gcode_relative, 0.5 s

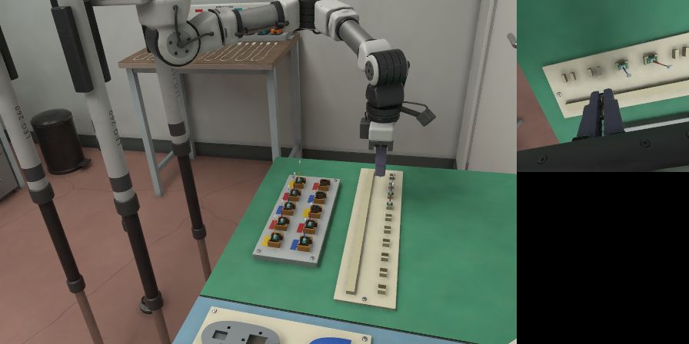R 724 -69 853, 1 1 -100, 0 -100 -1, 5. Base. Camera 752 -934 1346, -29 82 -50, 95 29 -8

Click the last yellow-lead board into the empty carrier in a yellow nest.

G91 G1 X-70.1 Y-85.9 Z2.9 A0.0 B0.0 C0.0 S0.0
